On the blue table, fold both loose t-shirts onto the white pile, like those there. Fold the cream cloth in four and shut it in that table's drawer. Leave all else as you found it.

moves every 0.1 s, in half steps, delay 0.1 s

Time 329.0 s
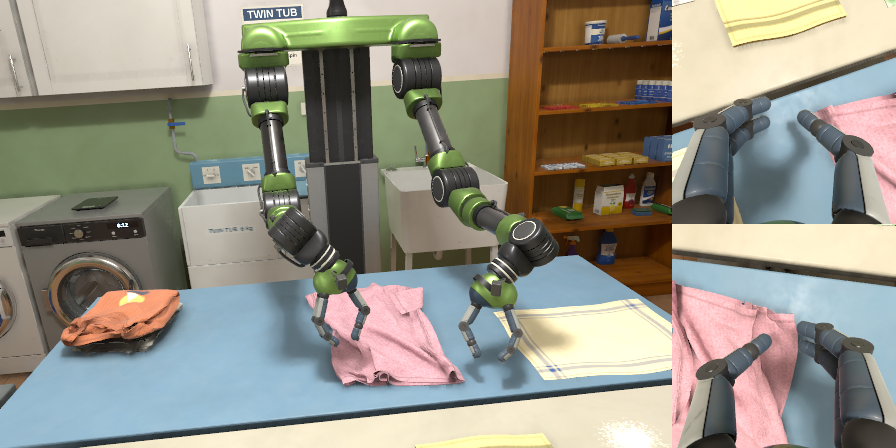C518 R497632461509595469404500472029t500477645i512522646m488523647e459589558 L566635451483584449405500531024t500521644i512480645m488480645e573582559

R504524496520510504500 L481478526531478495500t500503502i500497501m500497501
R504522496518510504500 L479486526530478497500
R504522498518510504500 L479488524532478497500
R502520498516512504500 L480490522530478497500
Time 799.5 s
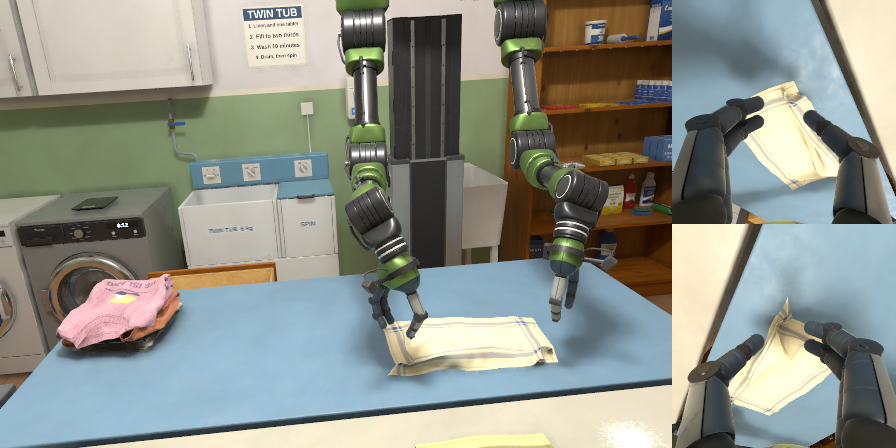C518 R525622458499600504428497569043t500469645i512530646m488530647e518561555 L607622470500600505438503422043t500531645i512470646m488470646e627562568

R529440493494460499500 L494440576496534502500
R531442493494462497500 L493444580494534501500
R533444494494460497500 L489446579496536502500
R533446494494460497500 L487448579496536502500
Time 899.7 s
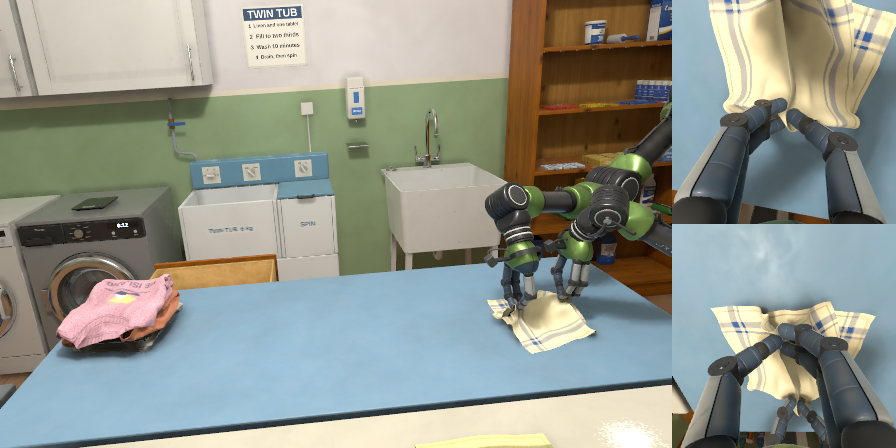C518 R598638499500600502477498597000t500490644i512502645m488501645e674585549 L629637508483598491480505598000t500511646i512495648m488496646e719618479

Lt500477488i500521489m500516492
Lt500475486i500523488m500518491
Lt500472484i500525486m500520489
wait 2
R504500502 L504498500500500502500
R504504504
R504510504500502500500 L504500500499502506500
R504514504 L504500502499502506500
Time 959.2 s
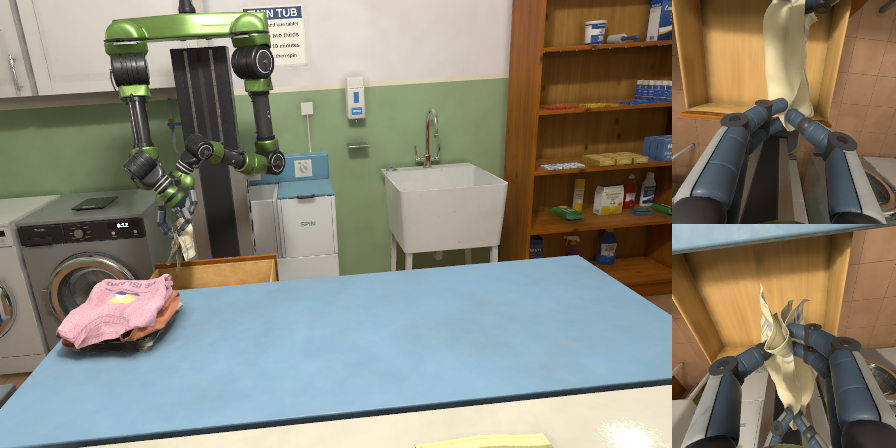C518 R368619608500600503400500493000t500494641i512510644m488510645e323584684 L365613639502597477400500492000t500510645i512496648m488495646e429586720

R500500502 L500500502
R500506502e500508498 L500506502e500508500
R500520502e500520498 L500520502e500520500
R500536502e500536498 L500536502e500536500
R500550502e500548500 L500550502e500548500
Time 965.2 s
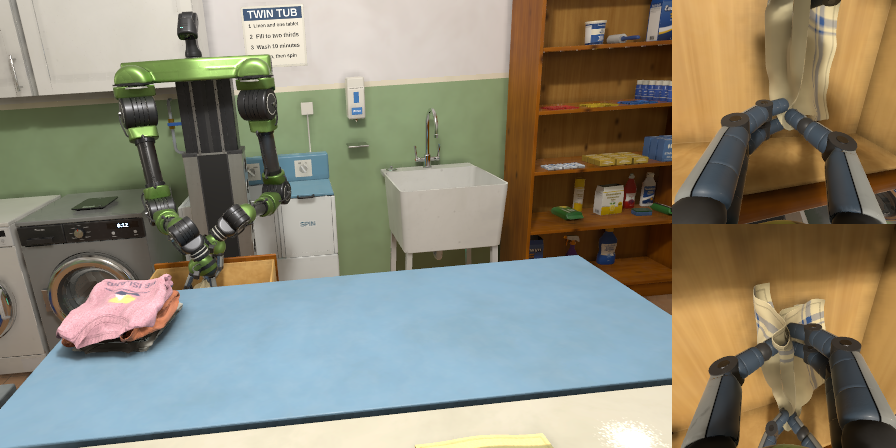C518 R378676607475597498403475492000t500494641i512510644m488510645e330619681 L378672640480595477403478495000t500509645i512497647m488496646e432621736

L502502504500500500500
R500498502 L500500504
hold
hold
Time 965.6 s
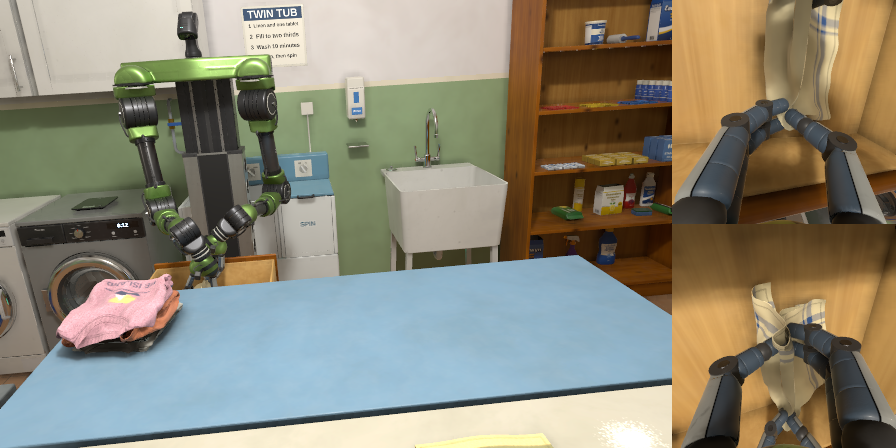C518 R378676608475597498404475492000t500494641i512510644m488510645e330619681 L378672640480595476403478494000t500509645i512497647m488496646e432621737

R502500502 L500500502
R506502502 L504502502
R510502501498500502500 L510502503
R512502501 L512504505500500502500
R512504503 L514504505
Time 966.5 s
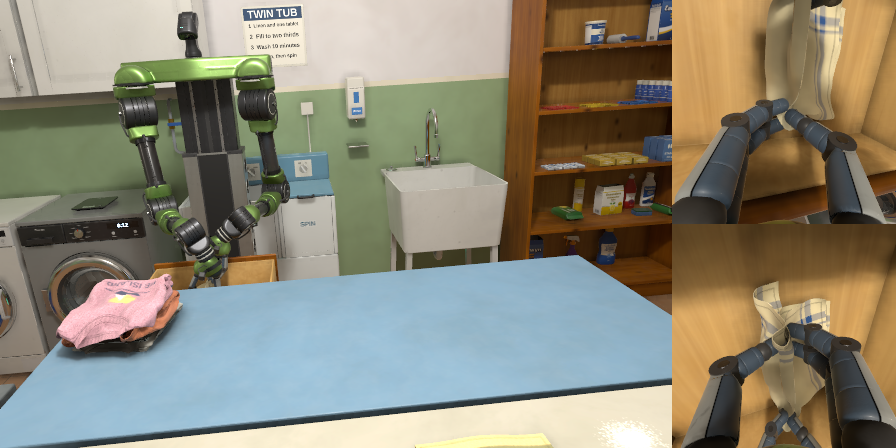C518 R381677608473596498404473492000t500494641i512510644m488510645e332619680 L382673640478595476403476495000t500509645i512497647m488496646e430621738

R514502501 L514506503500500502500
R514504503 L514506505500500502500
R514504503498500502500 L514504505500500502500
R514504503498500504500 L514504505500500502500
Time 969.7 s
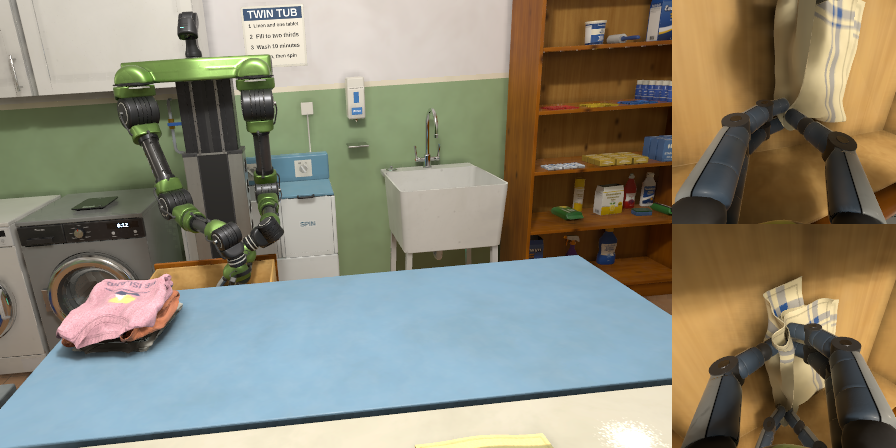C518 R399683610456590496410456492000t500494641i512510644m488510645e348611672 L400681642468592476406466496000t500510645i512497648m488496646e420621740

R514502503500500504500 L512506503500500502500
R514502503498500504500 L514506503
R512502501498500504500 L514504503
R512502501 L512504503
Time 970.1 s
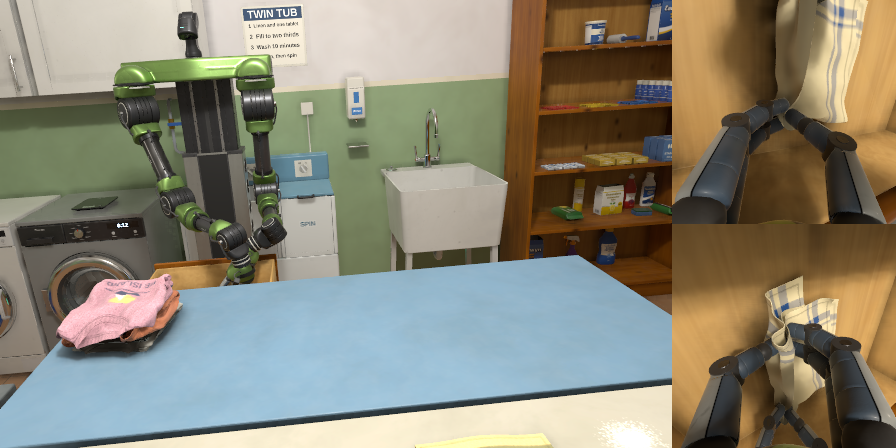C518 R401683610454589496412454493000t500494641i512510644m488510646e351609671 L402682642467591476407465496000t500510645i512497648m488496646e419621739

R510502503500500504500 L510502503
L506502502
hold
hold
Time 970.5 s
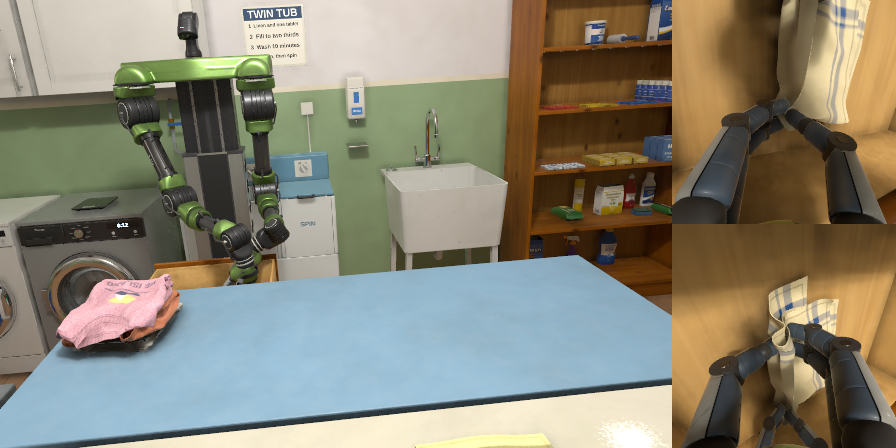C518 R403684610452588496412452493000t500494641i512510644m488510646e353608670 L404683642466591476407465496000t500510645i512497648m488496646e419621738

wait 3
R498498500
R496498498
hold
hold
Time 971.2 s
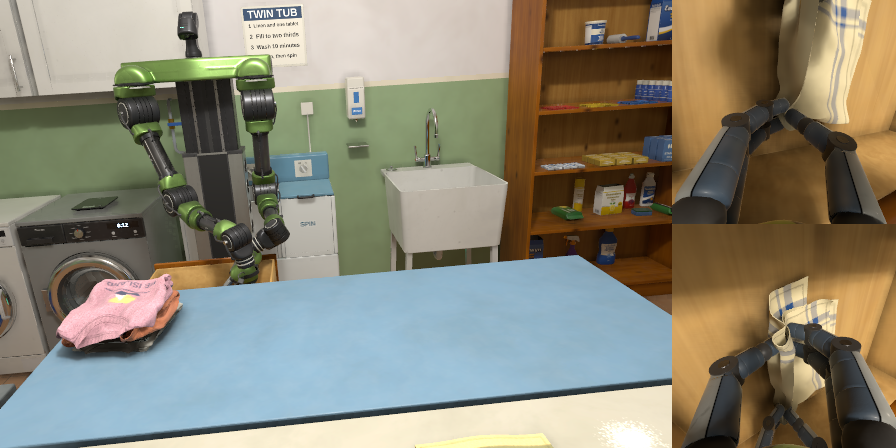C518 R402683610452588496413452493000t500494641i512510644m488510645e353608670 L404683642467591476407465496000t500510645i512497648m488496646e419621738

L496500502
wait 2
L498498502
hold
R500500502 L500500502
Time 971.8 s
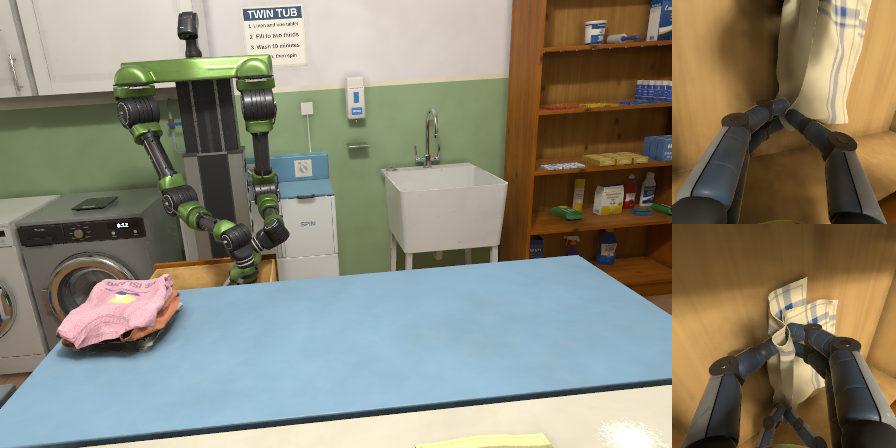C518 R402683610452588496413452493000t500494641i512510644m488510645e353608670 L404683642467591476407465496000t500510645i512497648m488496646e419621738

R500502502 L500504502
R500504502 L500508502
R498506500 L498510502
hold
L498504502t500487494i500512494
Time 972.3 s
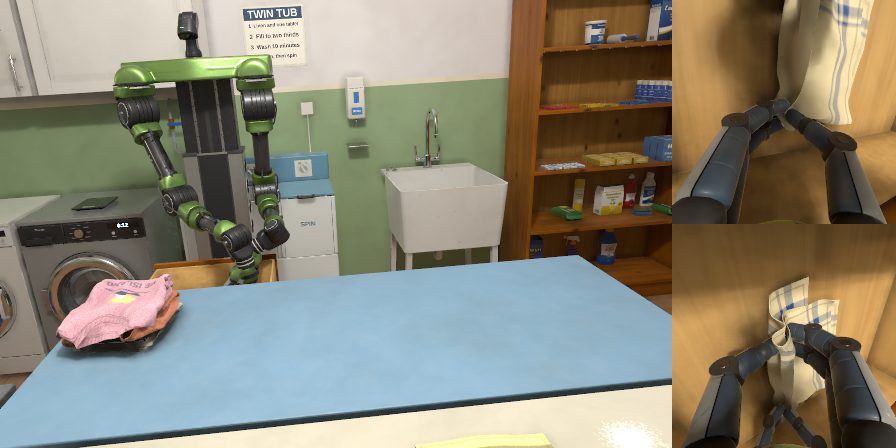C518 R403684610452588496413452493000t500494641i512510644m488510645e353608669 L404684642467591476407465496000t500510645i512497647m488496646e419621738

Lt500484492i500514492m500512494
Lt500481490i500516491m500514493
Lt500479489i500518490m500516492
Lt500477487i500520489m500518490
Lt500474485i500523487m500520489
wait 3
R498500502
L498502502
hold
L498500502
hold
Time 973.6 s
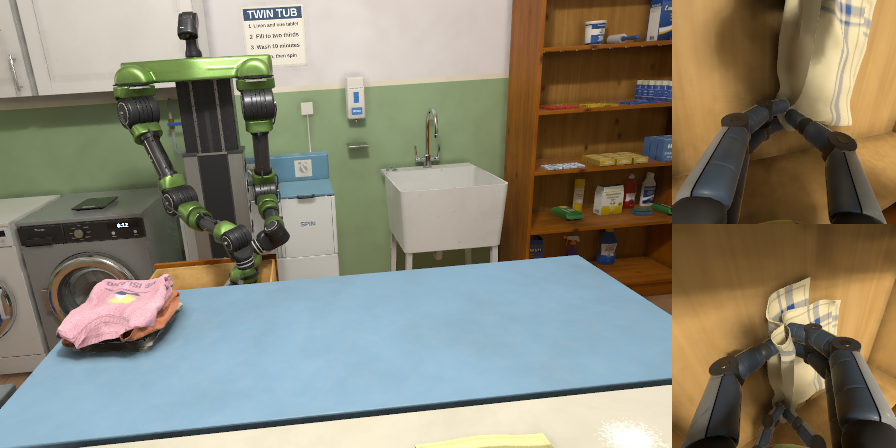C518 R402685610452588496413452493000t500494641i512510644m488510645e353608669 L404685642467591476407465496000t500509645i512497647m488496646e419621738

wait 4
R500500500500500498500 L500502502
R502500500
R506500500500500496500 L504502502
R508502501500500494500 L504500502500500498500
R508502501500500494500 L506500502500500496500
R508502501500500494500 L506502502
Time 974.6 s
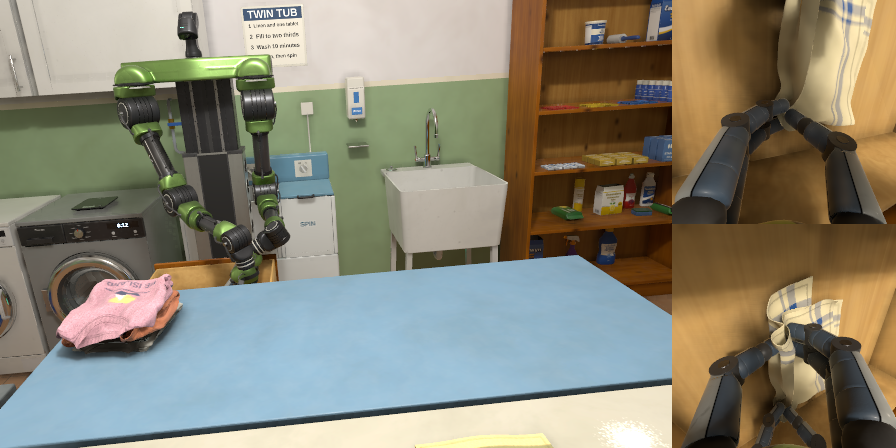C518 R404685610454589496411454493000t500494641i512510644m488510645e353608669 L405685642467591476406465496000t500509645i512497647m488496646e419621738

R508502503500500494500 L506502502500500496500
R510502503500500494500 L506502502
R510502501500500494500 L506502502500500496500
R510502501500500494500 L506502502
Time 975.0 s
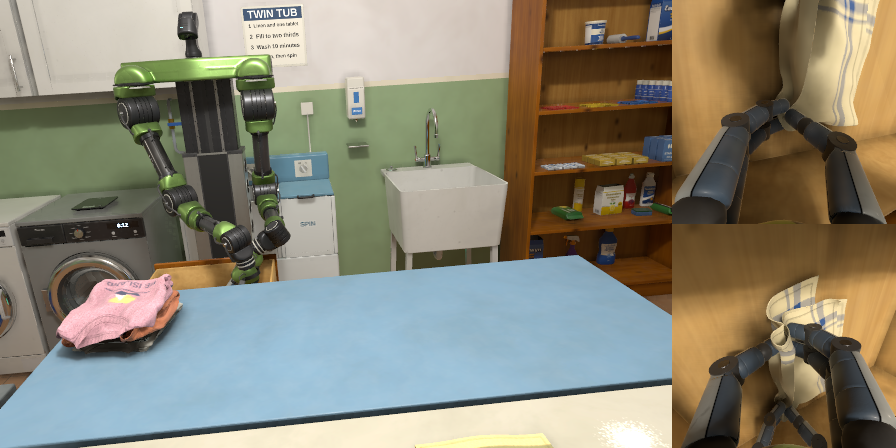C518 R405685610457590497410457492000t500494641i512510644m488510645e353608669 L406685642469592476406467496000t500509645i512497647m488496646e419621738

R510502501498500494500 L506502502500500496500
R510502501498500494500 L506502502500500496500
R510504503500500494500 L506502502
R510502501500500494500 L506500502500500496500
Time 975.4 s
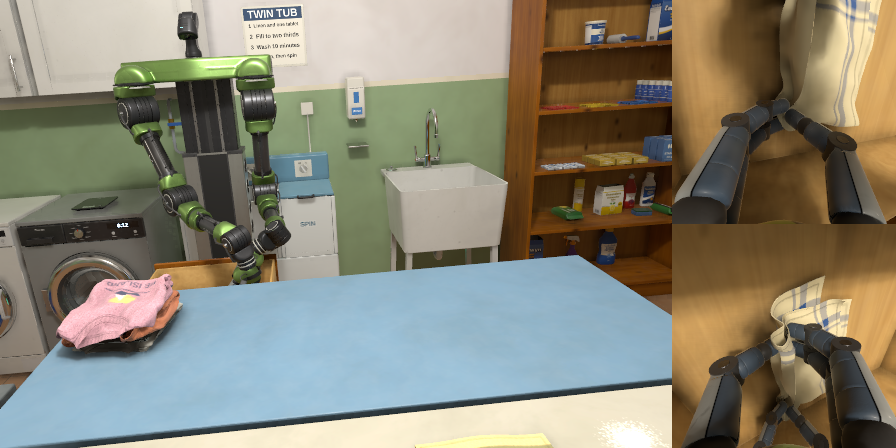C518 R407686610460591496409459492000t500494641i512510644m488510645e353607669 L407686642470592476405468496000t500509645i512497647m488496646e419621738

R510502501500500494500 L506502502
R510502501500500494500 L506502500500502496500
R508504501500500494500 L506502502500502496500
R508504501500500494500 L506500502500500496500
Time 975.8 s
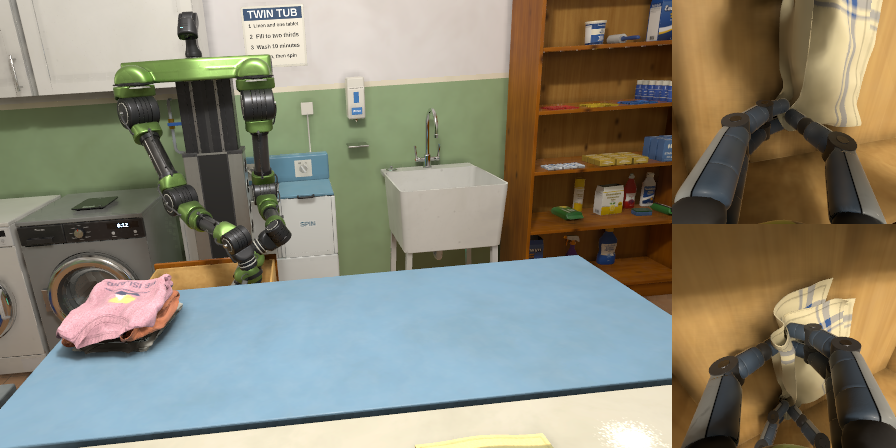C518 R409686610462593497408462492000t500494641i512510644m488510646e353607669 L408686642472593476405470496000t500509645i512497647m488496646e419621737

R508502503500500494500 L504502502500500496500
R508502503500500494500 L504502502
hold
hold
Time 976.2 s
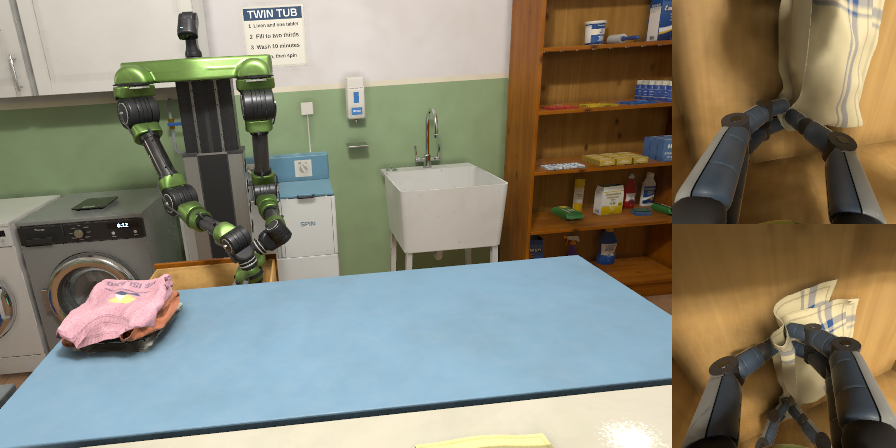C518 R410686610465594497407465492000t500494641i512510644m488510646e353607669 L409686642473593476404472496000t500509645i512497647m488496646e419621737

hold
R500502500498500498500
R502500500t500512494i500489495m500485493 L500498502500500498500t500480488i500517490m500514491
R502498502t500498500i500500499m500498498 L500496502t500496496i500500496m500499497
Rt500485504i500511502m500510501 Lt500511500i500484499m500485500
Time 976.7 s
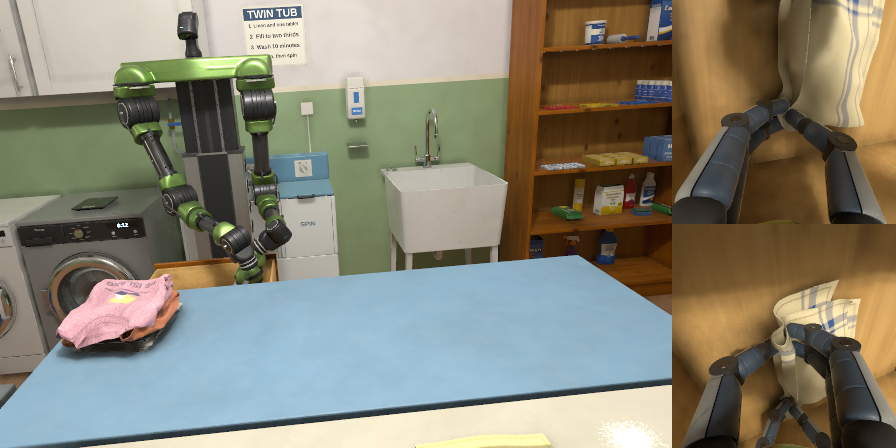C518 R411687610466594497406466492000t500494641i512510644m488511646e353607669 L409686642474594476404472496000t500509645i512497647m488496646e419621738

R500496502t500481504i500514502m500514501 L500496502t500515501i500480500m500481501
Rt500481504i500514502m500516502 Lt500517502i500479501m500481502
R500494502t500490502i500507501m500508501 L500494500t500509501i500488501m500490501
Rt500492501 Lt500503501i500495501m500494501
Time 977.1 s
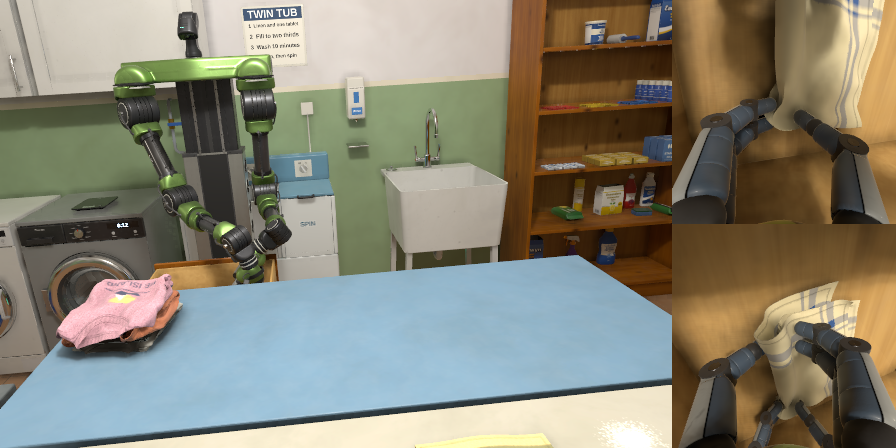C518 R411686610466594497406466492028t500478645i512523646m488524647e353608669 L410686642474594476404472496027t500523645i512478646m488480646e418621738

R500498502500502500500 L500496500m500496501
R500496502t500494501m500499500 L500496500t500498500i500501500m500501500
R500496502 L500496500500498498500t500494498i500505499m500505499
R500496502 L500496502t500496499i500504499m500504499
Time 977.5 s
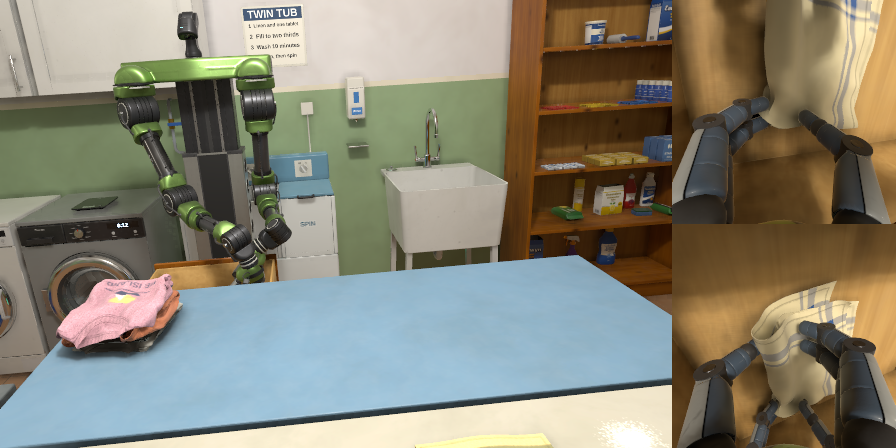C518 R411685610466594497406466493033t500474645i512524647m488524647e353608669 L410685642474594476404473495028t500523645i512477646m488478646e418621738

Rt500497501 L498496502t500501500i500500501m500499500
Li500498501m500497501
hold
Rt500499501 Li500499500
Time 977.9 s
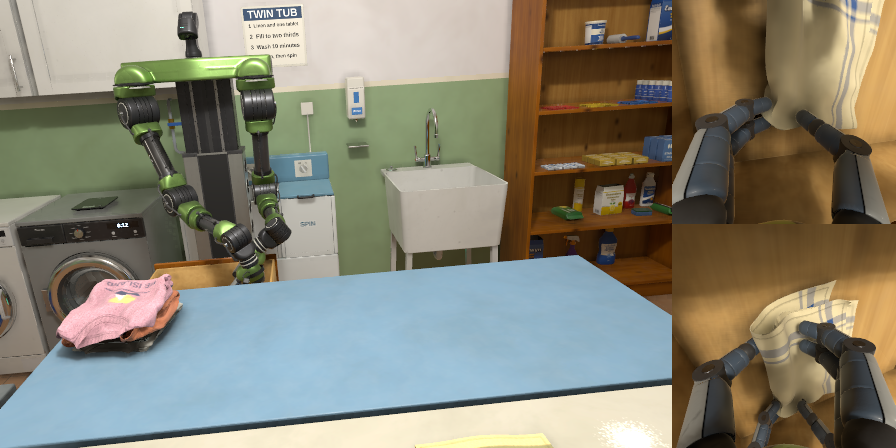C518 R411685610466594497406466493035t500472646i512524647m488524647e353608669 L410685642475594476404473495028t500523645i512478647m488478646e419621738

Rt500500501
hold
Rt500501500
R500500502500500496500 L500498502500500498500
R500500502500500494500t500501500 L502498502500500496500
R504498502501500490500t500501500 L504498502501500492500
R506496502501500486500t500501499 L506498502501500490500
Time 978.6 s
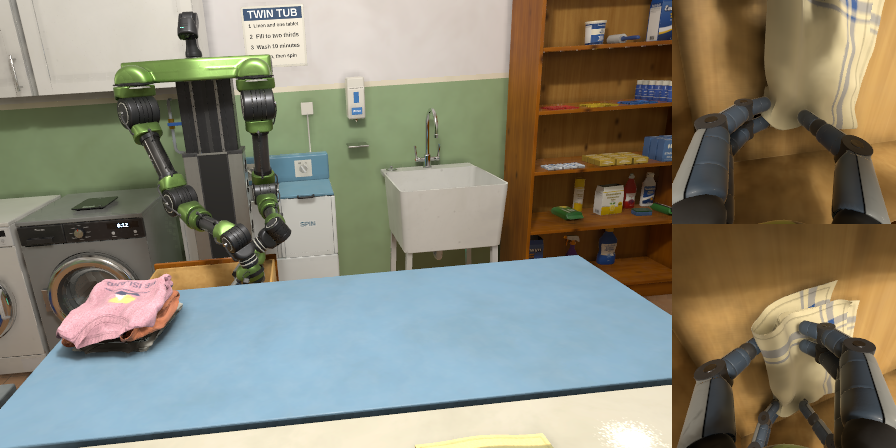C518 R412685610468595497406468493033t500474646i512524647m488524647e352608670 L410685642476594476403474495029t500524645i512477647m488477647e419621738

R508494503501500484500t500501499 L506496502501498488500
R508494503501498484500 L508496503501498486500
R506494502501498484500 L506494502501498486500
R506494502501500484500 L508494503501498486500
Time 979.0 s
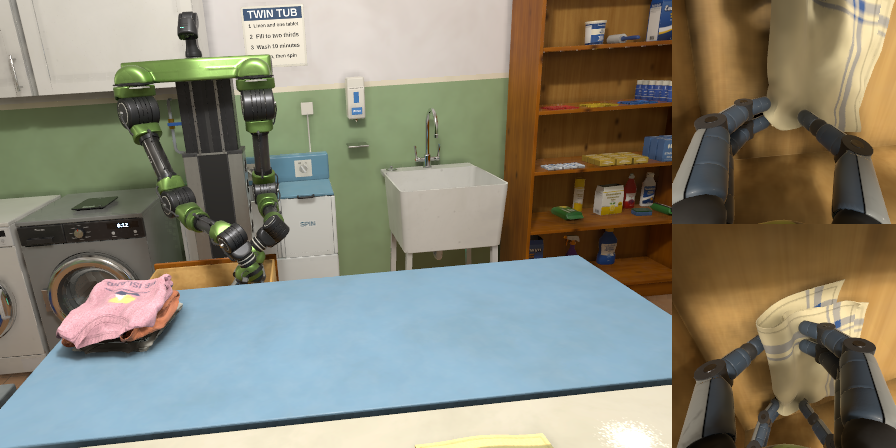C518 R413685610476597498403476492032t500475645i512524647m488524647e350610671 L412684642483596477402481494029t500524645i512477647m488477647e419621740

R508492503501500484500 L506494504501498486500
R508492501501500484500 L506492504501500486500
R508492503501500482500 L506492504501500486500
R506492502501500482500 L506490504501498486500
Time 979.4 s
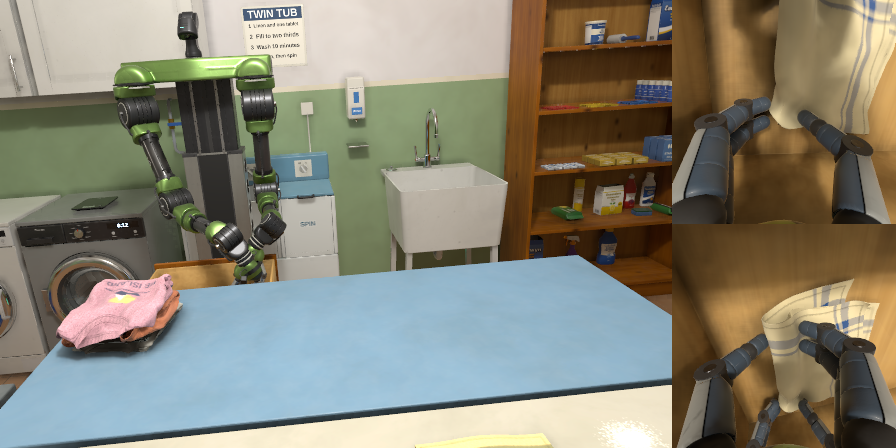C518 R415684610485599499402484492032t500475645i512524647m488524647e347611672 L413683643490597477401488493029t500524645i512477647m488477647e420620741

R508490503501500484500 L508488505501498488500
R508486503501500486500 L508486507501498488500
R508484503501500488500 L508484507
R508482503501500490500 L508482507501500492500
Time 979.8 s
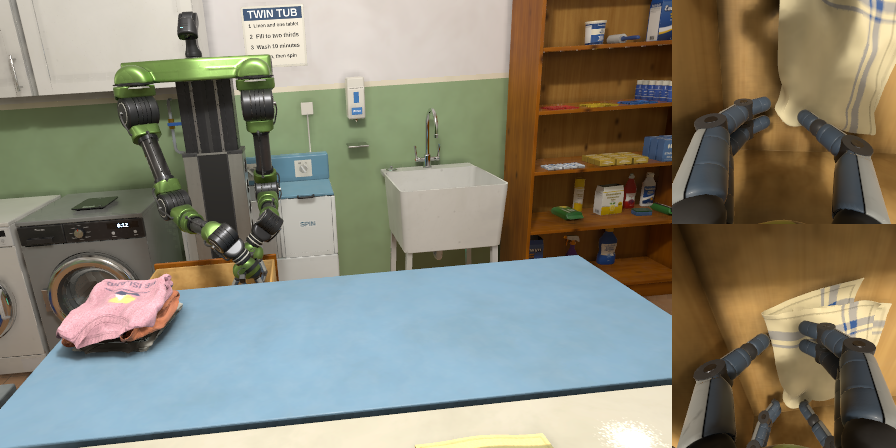C518 R417682611493600499401493492032t500475645i512524647m488524647e345613673 L414682643497598478400495492029t500524645i512477647m488477647e421620742

R508480503501500492500 L506478506
R506478504501500492500 L506478506500500494500
R506478504 L504478506
R504478504500500494500 L504478506
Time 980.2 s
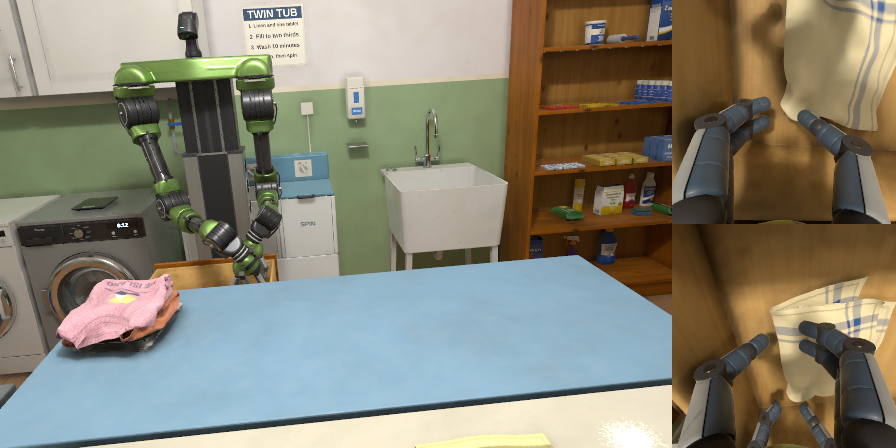C518 R418679611498600500400498492032t500475645i512524647m488524647e344613674 L416679644500598478400498492029t500524645i512477647m488477647e421620743

R502478504 L504476506
R502476504 L504476506
R500476504500500502500 L504476506
R502476504 L504476504500500502500
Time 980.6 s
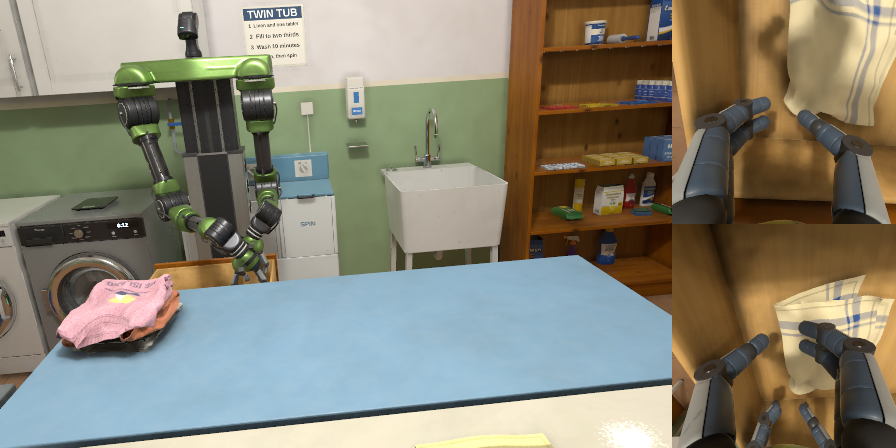C518 R419676611500600500400500492032t500475645i512524647m488524647e344614674 L416675645501598478400499492029t500524645i512477647m488477647e420619744

R500476504 L504478504
R500476504500500502500 L504478504500500504500
R500476504 L502476504
R500476504500500504500 L502476506
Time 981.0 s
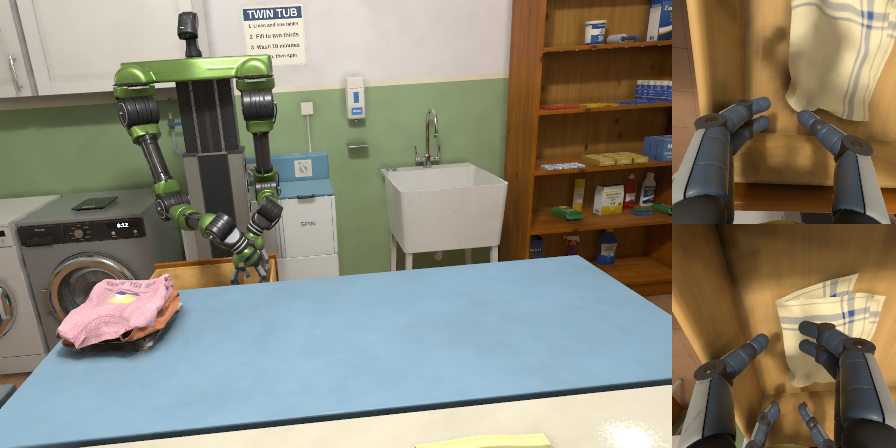C518 R419672612499600500400499492032t500475645i512524647m488524647e344614674 L417672645499598478400498492029t500524645i512477647m488477647e419619744

R500476504 L502478506500500502500
R500476504 L502478506
R500476504500500502500 L502478504500500502500
R500476506 L500478504
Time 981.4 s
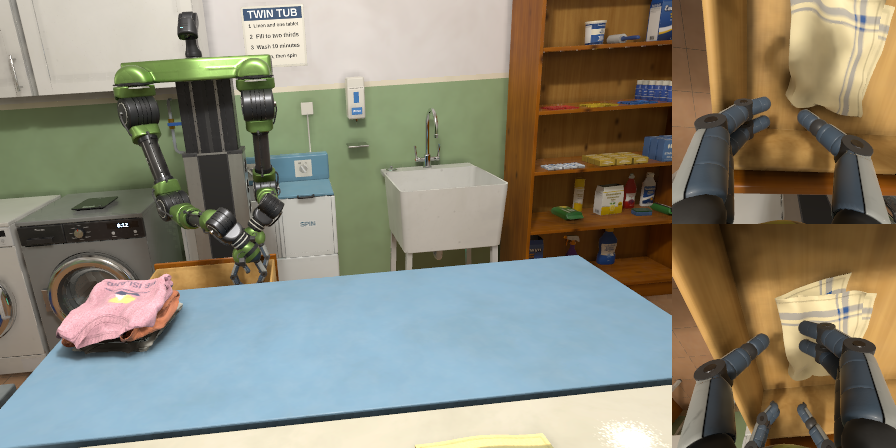C518 R419668612497600499400497492032t500475645i512524647m488524647e344613674 L418668646498598478400496492029t500524645i512477647m488477647e419619744

R500478504500500502500 L500480502500500502500
R500482504 L500482502
R500486504 L500488502
R500488502 L498490502
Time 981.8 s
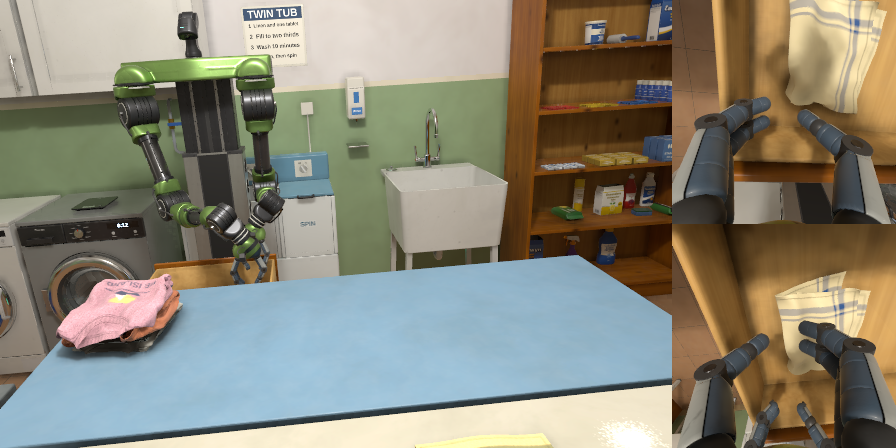C518 R419665613496600500400496492032t500475645i512524647m488524647e345613674 L418665646497598478400495492029t500524645i512477647m488477647e418619744

hold
L498496502
R498498502
hold
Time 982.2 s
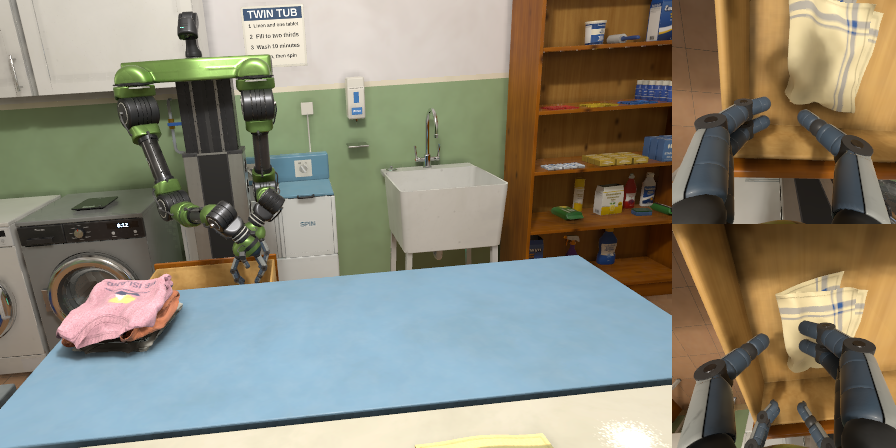C518 R419664613496600500400496492032t500475645i512524647m488524647e345613674 L418664646497598478400495492029t500524645i512477647m488477647e418619744

hold
R490500499498502502500t500491500i500508500m500509500
R480500497494506502500t500490500i500509500m500510500
R467502492492510501500
R457506489488514501500
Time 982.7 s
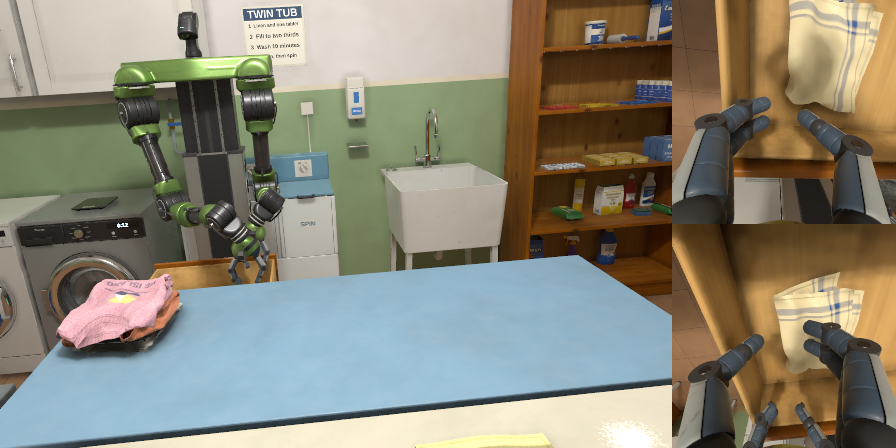C518 R417665612495600498400495494048t500466645i512532647m488532647e343614676 L418664646497598478400495492029t500524645i512477647m488477647e418619744

R449508486486516503500t500499500
R447512486486516503500
R447516486486518503500
R449518486484518503500
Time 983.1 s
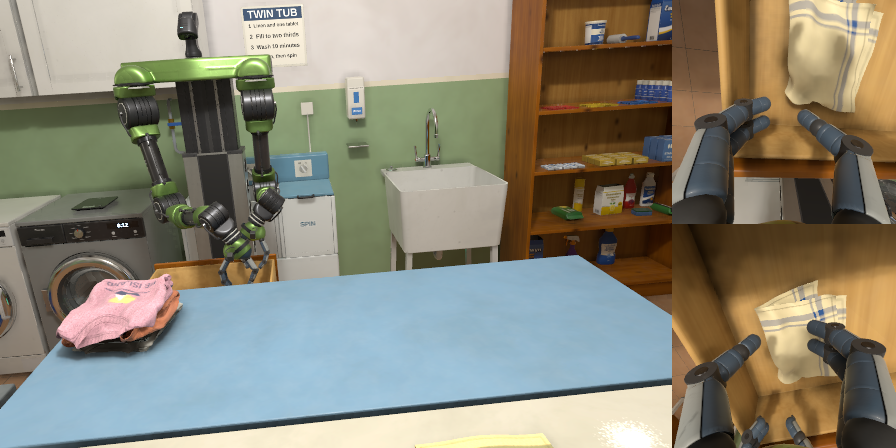C518 R409667609493599491400494504051t500465645i512533647m488534647e338617680 L418664646497598478400495492029t500524645i512477647m488477647e418619744

R449520484484518503500
R451522484484518505500
R451526484484518503500
R453528484484518503500
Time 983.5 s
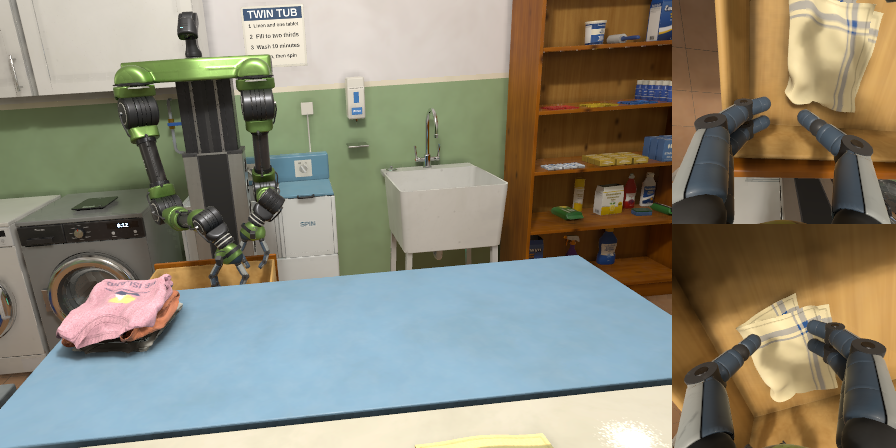C518 R401670606490598483401493514051t500465645i512533647m488534647e333620684 L418664646497598478400495492029t500524645i512477647m488477647e418619744

R455532485488516503500
R459534485490512503500
R463538487490510501500
R465540487490510501500
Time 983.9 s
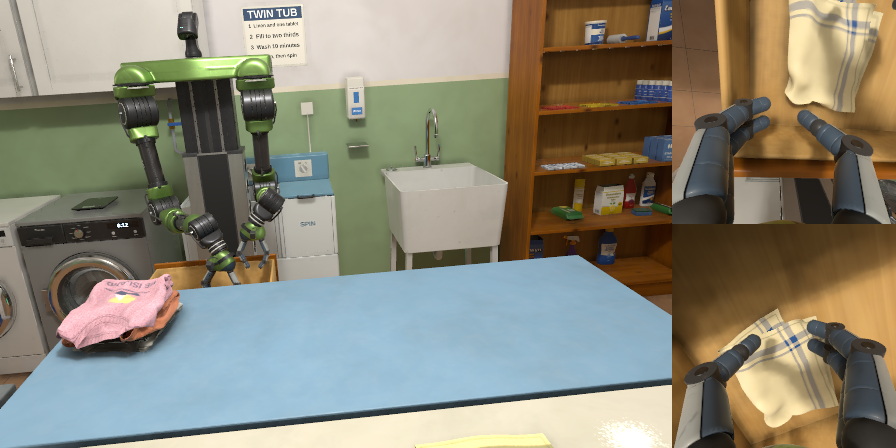C518 R394676604487597478403492522051t500465645i512533647m488534647e330621687 L418664646497598478400495492029t500524645i512477647m488477647e418619744

R471538490492508501500
R475534492494506502500
R482524493496504500500
R488518495496504500500
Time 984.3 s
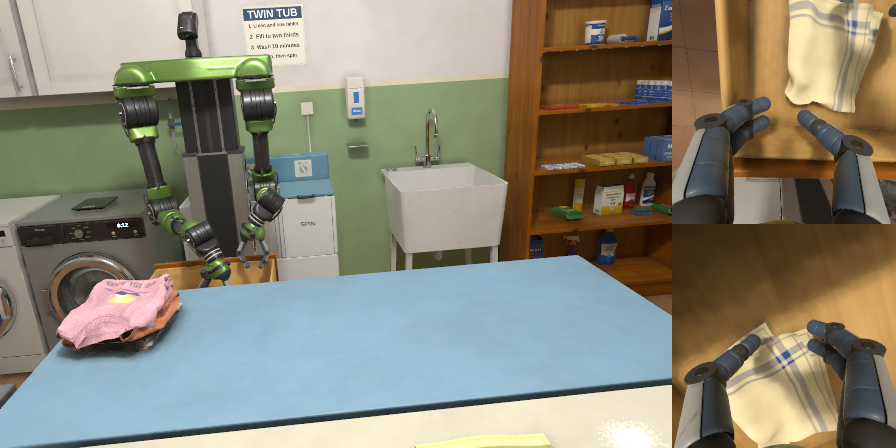C518 R390681602486596475404493527051t500465645i512533647m488534647e328621689 L418664646497598478400495492029t500524645i512477647m488477647e418619744

R492510497
hold
R498502502
hold
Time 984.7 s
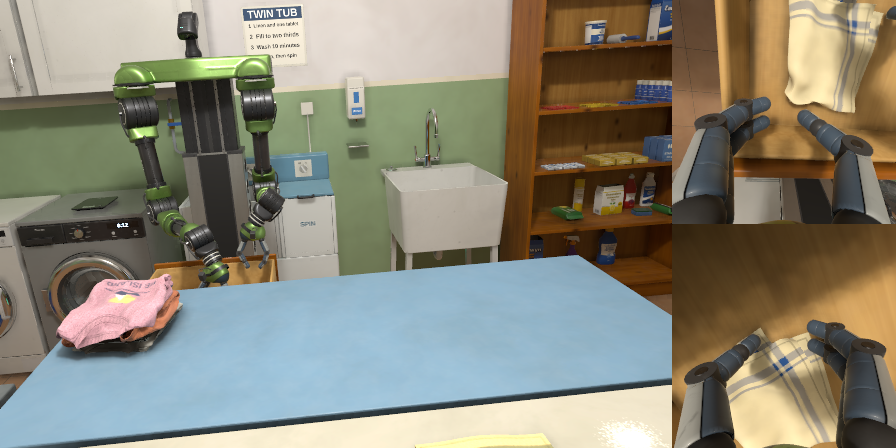C518 R389683601486595474404493528051t500465645i512533647m488534647e328622689 L418664646497598478400495492029t500524645i512477647m488477647e418619744

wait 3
R500502502
R502504500
R502506500
R504506500
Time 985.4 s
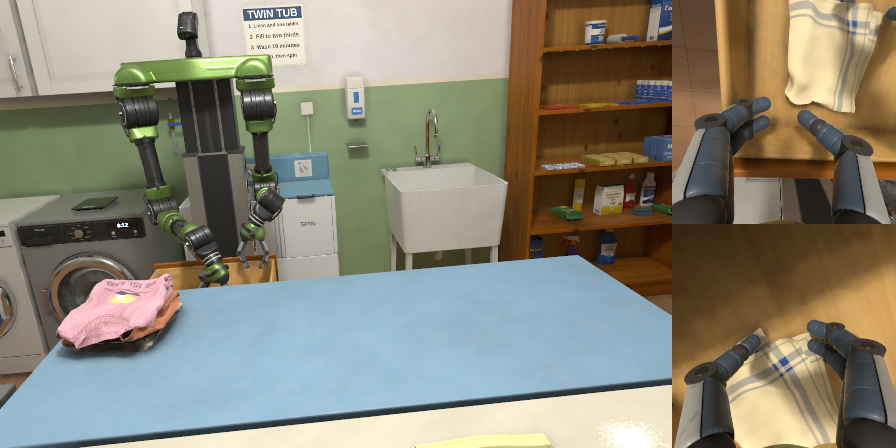C518 R390683601486595474404493528051t500465645i512533647m488534647e328622689 L418664646497598478400495492029t500524645i512477647m488477647e418619744

R504506502
R504506502
R502506502
R502504502
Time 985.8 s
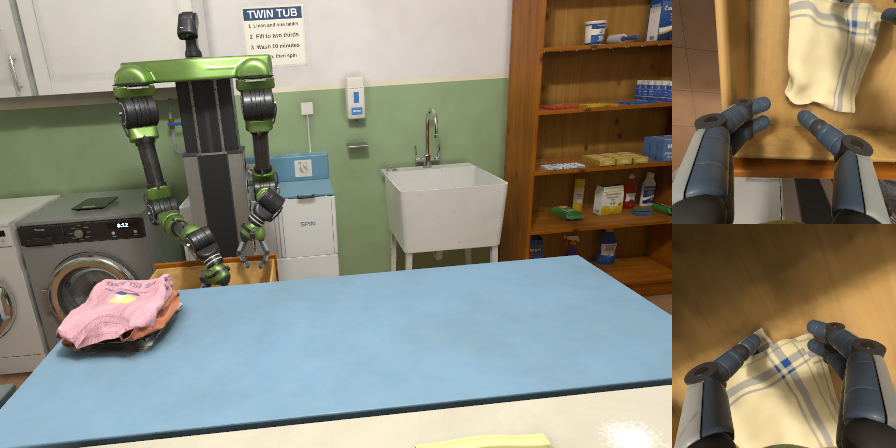C518 R390685601486595474404493528051t500465645i512533647m488534647e329621689 L418664646497598478400495492029t500524645i512477647m488477647e418619744

hold
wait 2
R500500500
R500502500
R498504500
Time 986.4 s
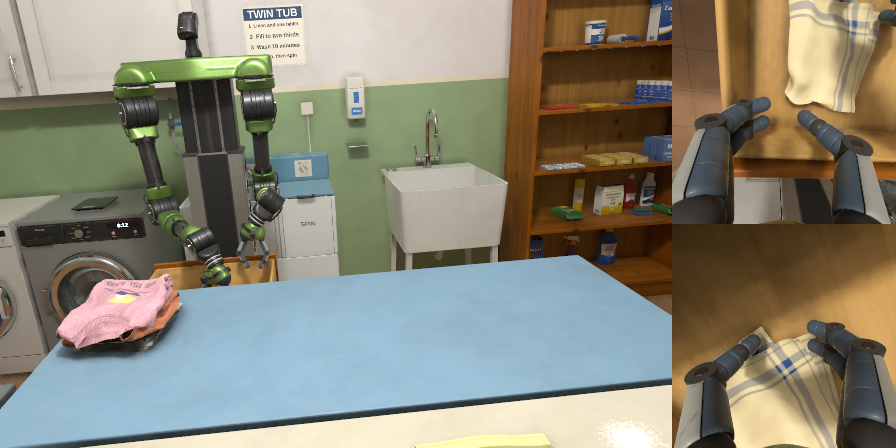C518 R390685601486595474404493528051t500465645i512533647m488534647e329621688 L418664646497598478400495492029t500524645i512477647m488477647e418619744

R498504500
R498504500
R498506500
R498506500
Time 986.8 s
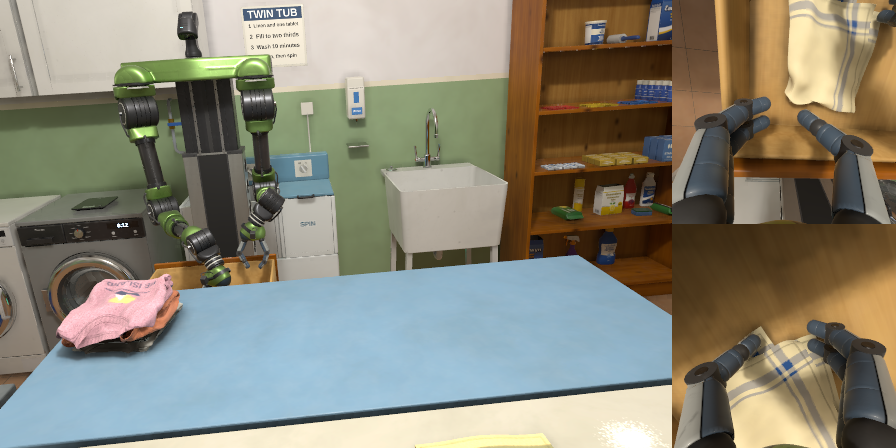C518 R390686601486595474404493528051t500465645i512533647m488534647e329621688 L418664646497598478400495492029t500524645i512477647m488477647e418619744

R498506500
R498506500
hold
hold
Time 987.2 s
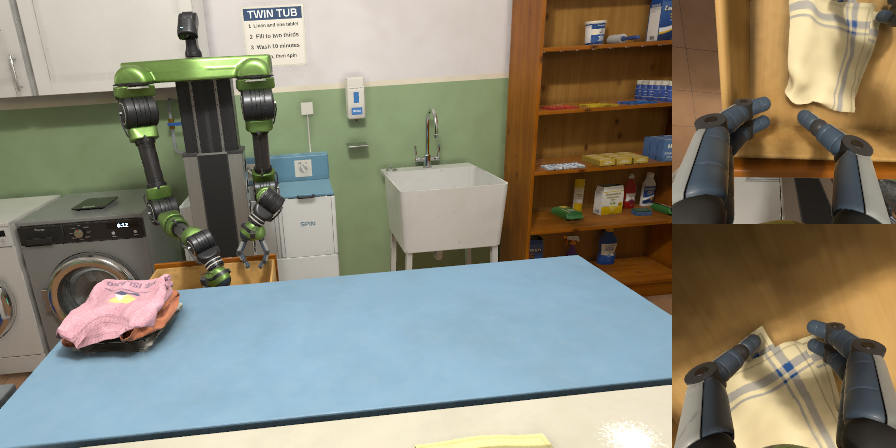C518 R390687601486595474404494528050t500466645i512533647m488534647e329621688 L418664646497598478400495492029t500524645i512477647m488477647e418619744

hold
R496504502t500499501
hold
Rt500498501
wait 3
R498504500500500500500
R496506500500500498500
